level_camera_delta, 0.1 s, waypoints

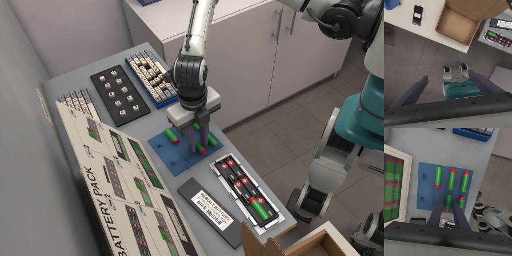R -39 693 516, 0 100 0, 83 0 56, 30. L 470 393 268, 0 100 0, -85 0 52, 128. Base. Camera 719, -6 77 64, 100 8 0

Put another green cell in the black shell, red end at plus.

R500504500500499500480 L500500500 B500500500
